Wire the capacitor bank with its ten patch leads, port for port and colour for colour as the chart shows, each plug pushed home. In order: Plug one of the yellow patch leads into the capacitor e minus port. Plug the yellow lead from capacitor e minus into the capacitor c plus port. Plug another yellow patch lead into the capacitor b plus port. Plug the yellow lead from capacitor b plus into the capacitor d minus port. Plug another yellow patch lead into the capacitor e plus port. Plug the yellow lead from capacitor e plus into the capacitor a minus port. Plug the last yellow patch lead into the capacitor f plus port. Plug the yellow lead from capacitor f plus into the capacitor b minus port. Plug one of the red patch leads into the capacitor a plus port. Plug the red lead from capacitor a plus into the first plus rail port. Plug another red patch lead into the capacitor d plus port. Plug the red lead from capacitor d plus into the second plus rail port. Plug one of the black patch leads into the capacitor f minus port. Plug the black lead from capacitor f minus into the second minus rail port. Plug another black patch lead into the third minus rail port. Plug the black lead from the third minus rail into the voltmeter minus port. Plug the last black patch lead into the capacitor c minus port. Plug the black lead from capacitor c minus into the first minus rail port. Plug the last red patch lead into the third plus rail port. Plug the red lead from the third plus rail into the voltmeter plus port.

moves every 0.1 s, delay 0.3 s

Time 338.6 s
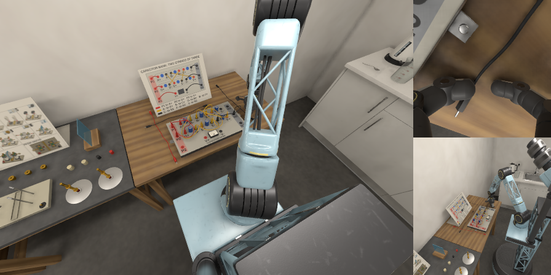C555 R574691426513599500544494590021t500478656i530625657m500522660r470624657e543527364

R503500498
R505498497t500494505
R506501497
R505505498
hold
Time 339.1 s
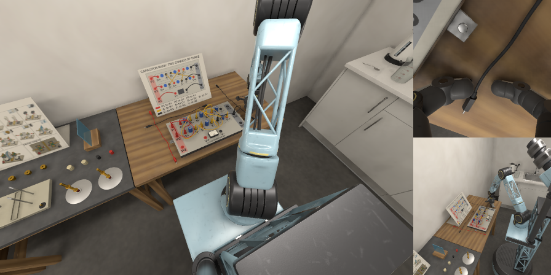C555 R574691426513599500544494590022t500477657i530625657m500522660r470624657e543526364

R503506499
hold
hold
Rt500502501m500497500
